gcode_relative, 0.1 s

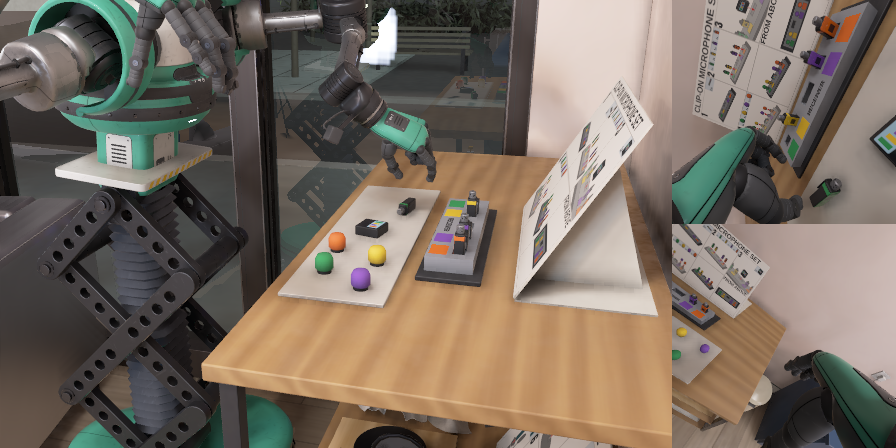R 350 -483 1198, 0 0 -100, 100 0 0, 96, tips 15 -12 123, 21 106 124, 4 106 125, -13 107 122, -28 104 102. L 522 54 949, 11 49 -86, -98 18 -3, 29, tips 15 -16 124, 15 -77 125, 6 -44 74, -10 -40 66, -22 -39 59. Base. Camera 742 -1196 1312, -27 90 -34, 96 28 -1

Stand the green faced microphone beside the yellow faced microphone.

T2 G91 G1 X-3.8 Y0.9 Z-6.5 A3.3 B-0.4 C0.1 S29.0
